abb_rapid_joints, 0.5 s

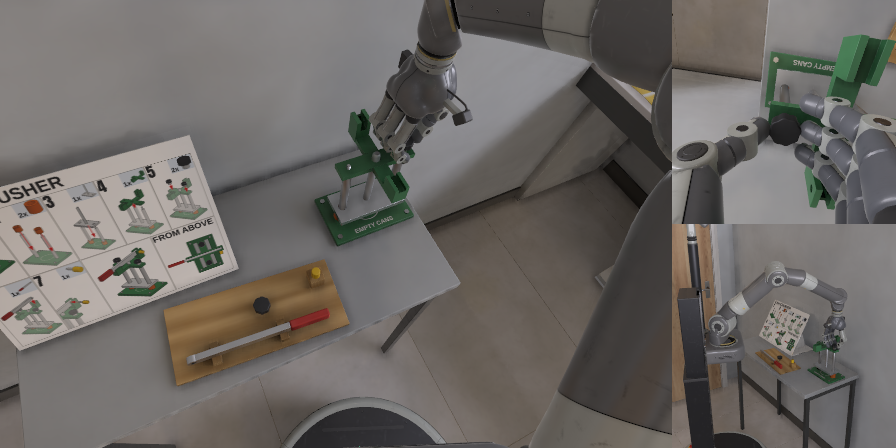R joints 25 42 35 85 -45 72 -123, 679 -24 225, 0 0 -100, -47 88 0, 30, tips 0 -27 176, 30 24 178, 0 27 178, -30 24 178. Torso joints 787. Base. Camera 169 170 804, 49 -8 -87, -4 -100 7
MoveAbsJ [25.4,41.8,34.6,84.9,-45.4,72.0,-123.4], vmax, fine, tool0;
g_MoveTo 30.4;
Set_thumb [0.0,-26.6,175.9];
Set_index [30.3,24.0,178.0];
Set_middle [0.0,27.0,178.1];
Set_ring [-30.3,23.7,178.2];
Set_torso [787.0];
Set_base [0.0,0.0,0.0];

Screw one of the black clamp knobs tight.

MoveAbsJ [23.3,40.8,31.5,85.0,-42.7,71.2,-108.0], vmax, fine, tool0;
g_MoveTo 12.7;
Set_thumb [0.0,-9.2,169.4];
Set_index [30.3,15.3,174.7];
Set_middle [0.0,16.4,174.7];
Set_ring [-30.3,14.9,174.9];
